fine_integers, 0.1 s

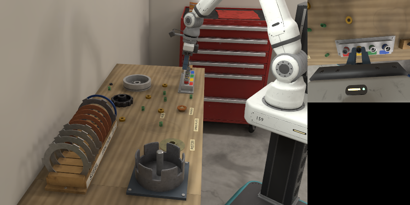R 75 -479 97, 7 -11 -99, -84 -54 0, 14. Base. Camera 1360 407 666, -69 -58 -44, -64 76 0
7500,-47927,9738,26936,-14806,1822,1425,0,0,0

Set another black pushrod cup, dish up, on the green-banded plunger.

3220,-49000,9722,26899,-14807,1753,0,-5,-2,1
